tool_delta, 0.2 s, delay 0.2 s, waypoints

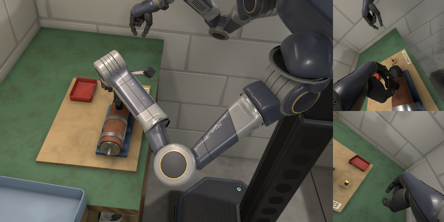R -54 628 1057, -5 100 1, -99 -6 14, 6, tips 15 32 125, 16 62 125, 6 44 75, -10 40 66, -21 39 59. L -102 697 762, 0 100 -1, 12 -1 -99, 20, tips 14 -29 124, 25 -64 125, 6 -65 124, -10 -40 61, -21 -40 55. Base. Camera 1685, 5 70 71, 100 -8 0

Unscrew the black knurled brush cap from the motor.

R500501501500500500500t500500500i500501500m500500500r500500500l500500500 L501499500500501402485t506472490i497515495m500512495r500499497l500499497 B500500500
